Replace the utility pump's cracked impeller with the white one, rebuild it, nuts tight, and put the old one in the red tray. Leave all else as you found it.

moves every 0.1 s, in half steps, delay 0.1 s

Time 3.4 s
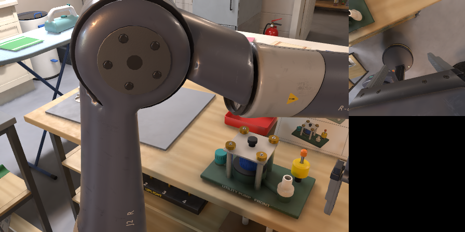C532 R571601332501600500580499440110e490522319

hold
B502503500
B506510502
B511519503
B516529504
B521537506
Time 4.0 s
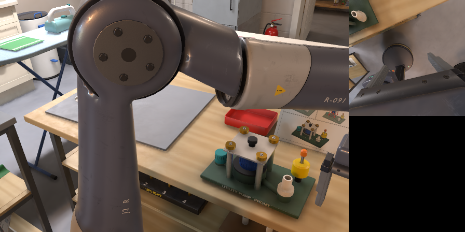C532 R568602338501600500581500441110e488522324

B526545508
B529550508
B531555508
B532557509
B533558509
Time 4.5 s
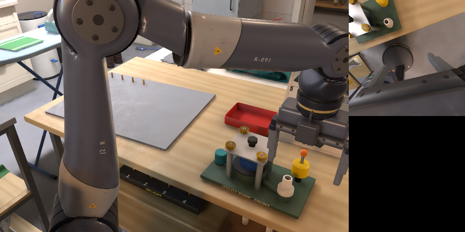C532 R555602369501600500582500443110e476522350

B532556509
B531553509
B529550508
B525543507
B520535505
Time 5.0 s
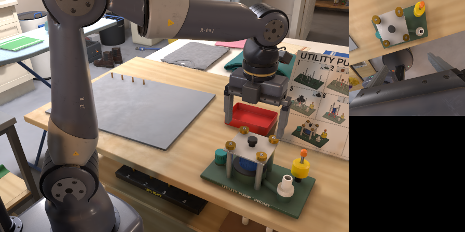C532 R539601403501600500584499446110e461522382

R501500496 B515527504
B510518503
B505509502
hold
hold
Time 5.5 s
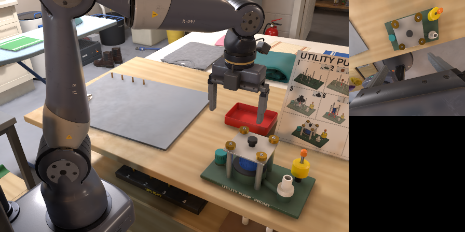C532 R533602415501600500585499447110e454522396

hold
hold
R499504504500544500460
R499508507500586500460
R499510510500602500460
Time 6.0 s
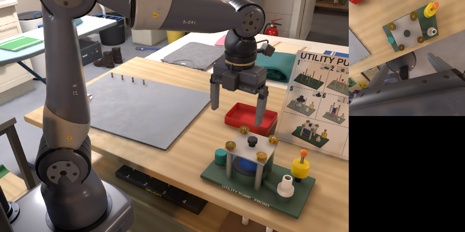C532 R533602416501600500571500430104e454522396

R499510510500604500460
R499510510500602500460
R499510510500602500460
R498510509500604500468
R499510507500604500500
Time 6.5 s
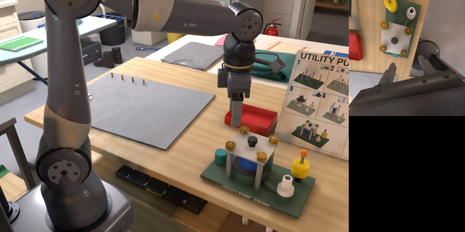C532 R533605418501600500482500402059e455522397

R499512507500604500500
R499512507500602500500
R499512507500606500500
R500512506500604500500
R500512506500604500500
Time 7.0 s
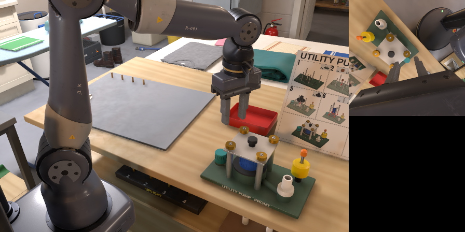C532 R533608420500600500408500460040e456523398

R499512504500604500500
R499512504500604500500
R497512503500602500500
R499514501500602500500
R500514500500598500500
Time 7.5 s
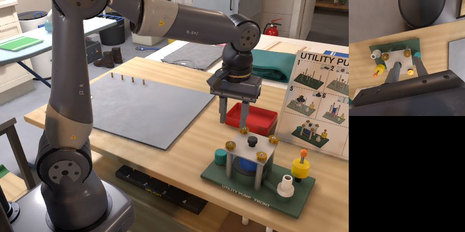C532 R533612421500600500415500553040e458523398

R500518500500566500500
R499522499500530500500
R499516499
R500504500
hold
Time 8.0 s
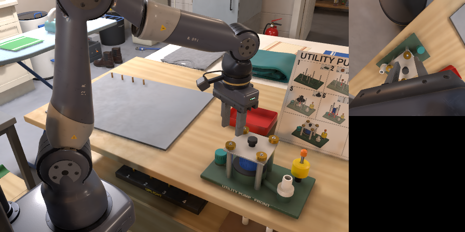C532 R533616422500600501444499583040e459523399

hold
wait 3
R499522499499500499500
R497546500
R499556501
R499552501
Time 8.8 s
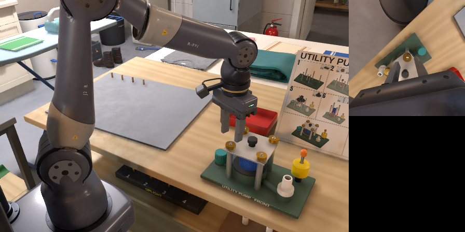C532 R533623422500600500443500582040e461524399

R497542500
R499528499
R499512499
hold
R500500500
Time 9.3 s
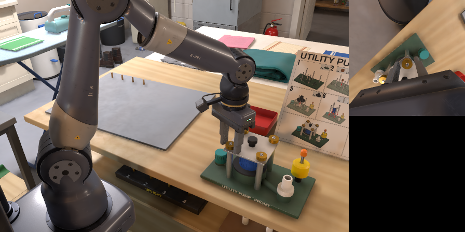C532 R532631422500600500443500583040e465526401

R500500500500500500460
hold
hold
hold
hold
hold
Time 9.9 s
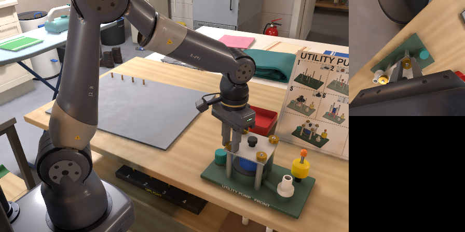C532 R532631422500600500444500583024e466526401

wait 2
R500498500501454499500
R500498500501406499500
R500498500500390500500
R500498500500392500500
R500498500500390500500
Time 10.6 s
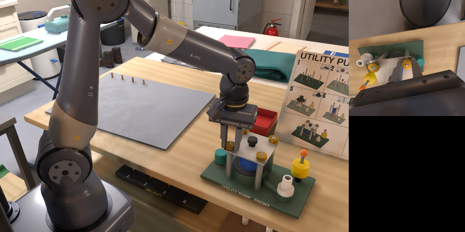C532 R532631422501600500405501532024e465526401

R500498500500388500500
R500498500500390500500
R500498500500390500500
R499498499500388500500
R499498499500388500500
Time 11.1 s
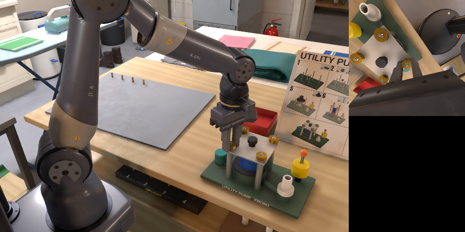C532 R533631422501600500425500434024e465526401

R499498499500390500500
R499498499500388500500
R499498499500390500500
R499498499500390500500
R499498499500390500500
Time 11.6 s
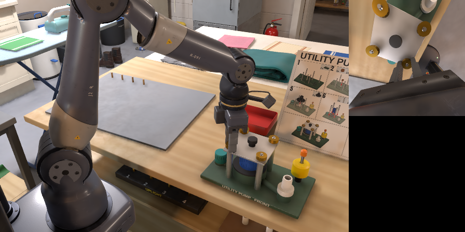C532 R533631422501600500519500402024e465526401

R499498499500388500500
R499498499500390500500
R499498499500388500500
R499498499500390500500
R500498497500388500500
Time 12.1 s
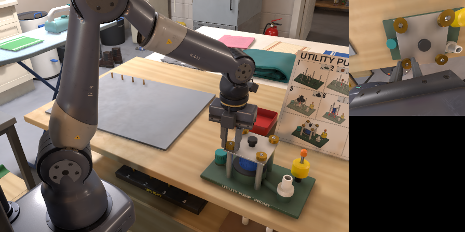C532 R533631422501600500595499467024e465526401

R500498497499390499500
R500498497499390499500
R500498497499390499500
R500498497499392499500
R500498497499408499500
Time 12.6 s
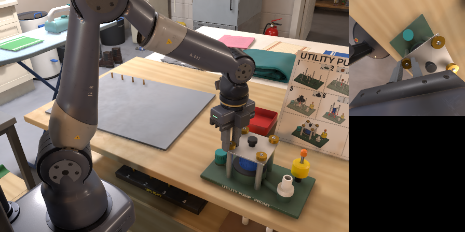C532 R532631422501600500576499564024e465526401

R500498497499430499510
R500498497500460500508
hold
R500500500
R500500500499508499500
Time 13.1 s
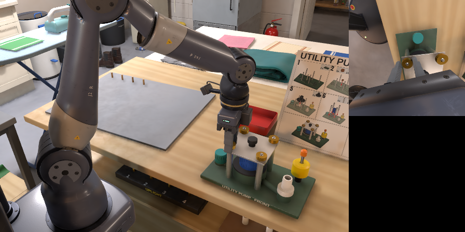C532 R533631422500600500542500591032e465526401

R500500500499546499500
R500498500500588500500
R500498500500608500500
R500500500500610500500
R499500501501612499500
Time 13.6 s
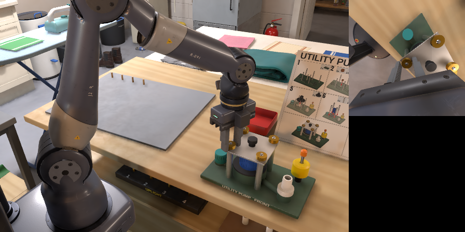C532 R533631422501600500589499546032e465526401

R499500499501610499500
R499500499500610500500
R500500500500612500500
R500498500500610500500
R499498499500612500500
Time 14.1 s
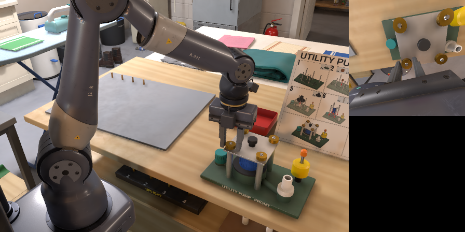C532 R533631422501600500585499447032e465526401

R499500499500612500500
R500500500501612499500
R500500500501612499500
R499498499501614501500
R499498499501614501500
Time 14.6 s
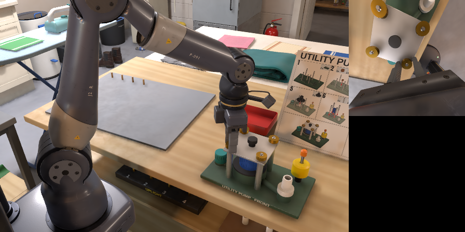C532 R533631422501600500496500400032e465525401

R500500500500610500500
R500500500500610500500
R500500500501612499500
R500498500501612499500
R499498499500610500500
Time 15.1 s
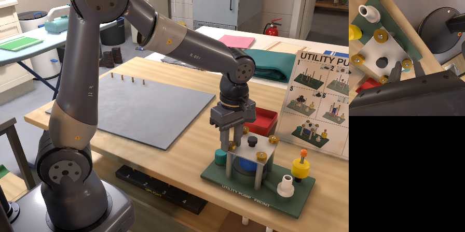C532 R533631422501600500411501454032e465526401

R499500499500612500500
R500500500500606500500
R500500500500590500500
R500500500500570500468
R499498499500538500500
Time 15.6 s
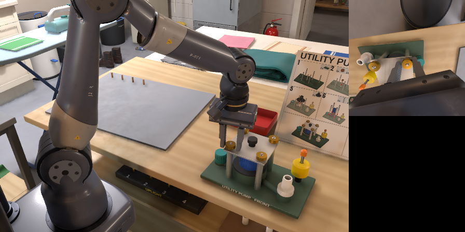C532 R533631422501600500410501545032e465526401

R499498499500514500500
R500498500
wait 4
R500496500
hold
hold
R500496500500452500500
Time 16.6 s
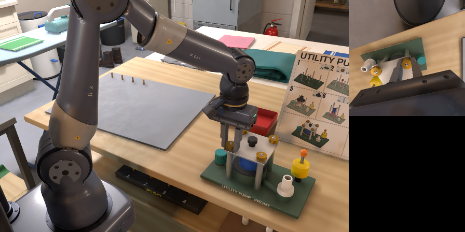C532 R532631422501600500416501555024e465526401

R500496500500406500500
R500496500500388500500
R500496500500390500500
R500496500500390500500
R500496500500390500500
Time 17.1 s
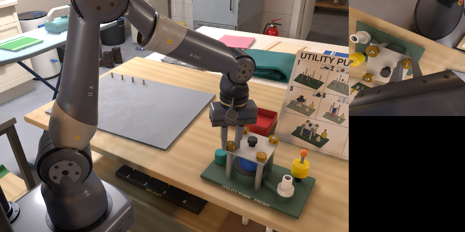C532 R533631422501600500402501481024e465526401

R499496499500390500500
R499496499500388500500
R499496499500390500500
R499496499500388500500
R499496499500390500500
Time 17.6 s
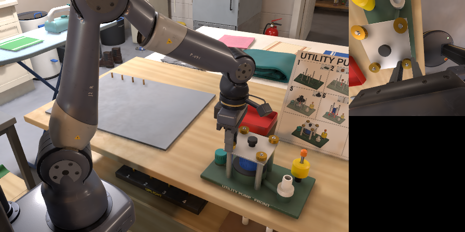C532 R533631422501600500467500406024e465526401

R499496499500386500500
R499496499500388500500
R499496499500388500500
R499496499500388500500
R499496499500388500500
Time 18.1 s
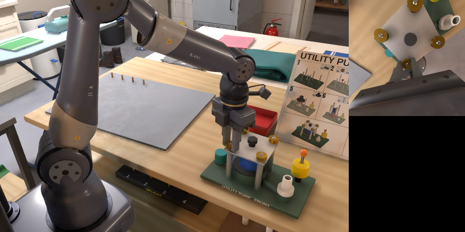C532 R533631422501600500564499423024e465526401

R499496499500390500500
R499496499500390500500
R499496499500388500500
R500496497500388500500
R500496497499388499500
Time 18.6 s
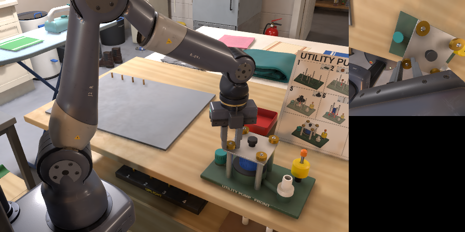C532 R533631422501600500598499517024e465526401

R500496497499390499500
R500496497500388500500
R500496497499392499500
R500496497499410499500
R501496499500430500510
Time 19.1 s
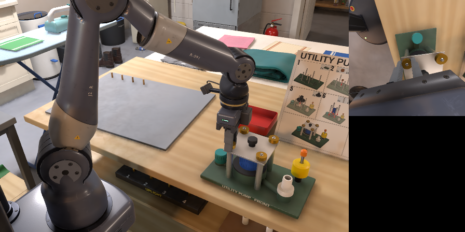C532 R532631422501600500535500594024e465525401

R501496499500460500508
R499498499
hold
R499500499499508499500
R500498500500550500500
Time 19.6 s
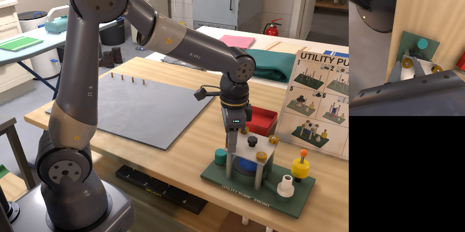C532 R532630422501600500502500600032e465525401

R500498500500594500500
R500500500500616500500
R499500501500618500500
R499500499500618500500
R499500499500620500500
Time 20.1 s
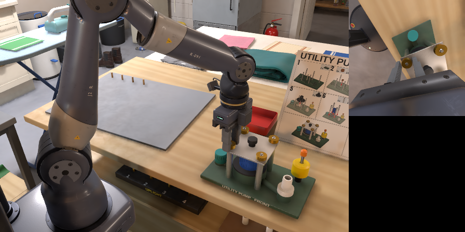C532 R533630422501600500573500568032e465525401

R500500500500618500500
R500498500500620500500
R500498500500620500500
R499498499501618499500
R499500499500620500500
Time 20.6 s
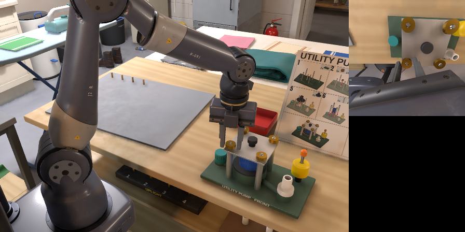C532 R533630422501600500593499463032e465525401

R500500500500618500500
R500500500500620500500
R499498499500620500500
R499498499500618500500
R500500500501618499500
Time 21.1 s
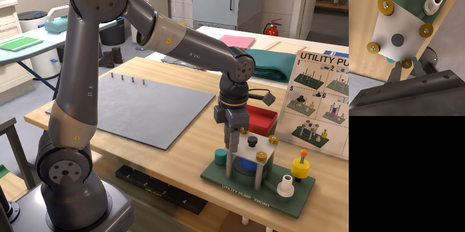C532 R532630422501600500507500400032e465525401

R500500500501618499500
R500500500500618500500
R500498500500620500500
R500498500500618500500
R499500499501620499500
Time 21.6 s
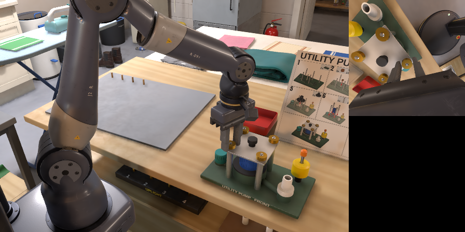C532 R533630422501600500413501450032e465525401

R499500499501620499500
R499498499500620500500
R500498500500616500500
R500500500500596500500
R500500500500574500468
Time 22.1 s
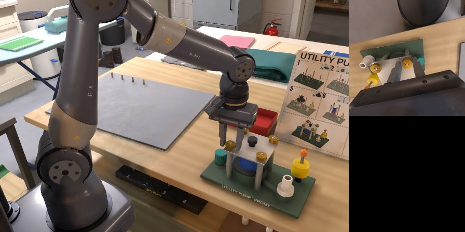C532 R533630422501600500417501556032e465525401

R500500500500542500500
hold
hold
hold
hold
hold
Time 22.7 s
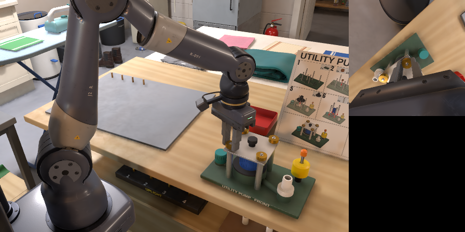C532 R533630422501600500442501581024e465525401

hold
R500500497
R500502497
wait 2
R500502497500450500500
R500502497500400500500
R500502497500382500500
R500502497500380500500
R500502497500378500500
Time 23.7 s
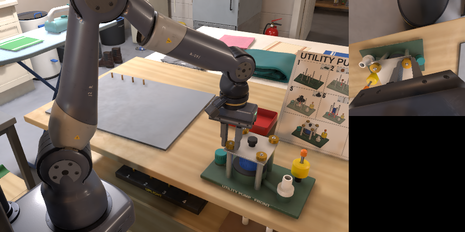C532 R533630422501600500407501536024e465525401

R500502497500380500500
R500502497500380500500
R500502497500380500500
R500500497500378500500
R500500497500380500500
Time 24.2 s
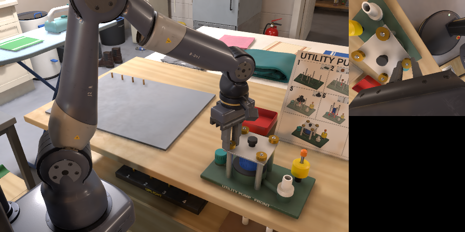C532 R533630422501600500427501431024e465525401

R500500497500378500500
R500500497500380500500
R500500497499378499500
R500500497499380499500
R500500497500380500500
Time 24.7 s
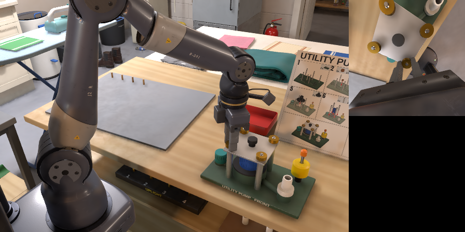C532 R532630422501600500530500405024e465525401

R500500497500380500500
R500500497499378499500
R500500497499378499500
R500500497499380499500
R500500497499380499500
